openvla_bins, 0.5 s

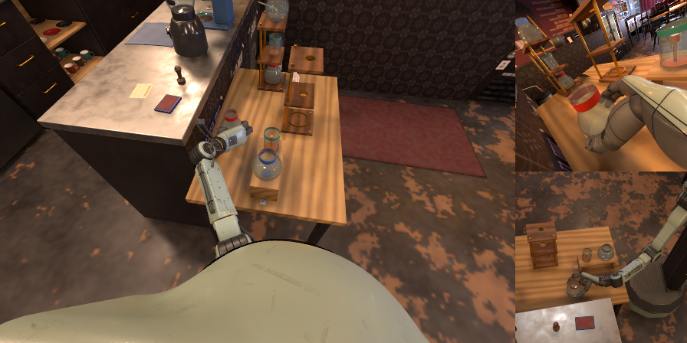R -108 -189 947, -19 -40 90, 98 -18 12, 81, tips 19 6 149, 30 106 150, 8 106 150, -13 51 68. Camera 735, 0 -57 -82

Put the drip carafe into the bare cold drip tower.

150 101 94 128 119 118 147 128 128 128 128 128 128 128 128 128 128 128 128
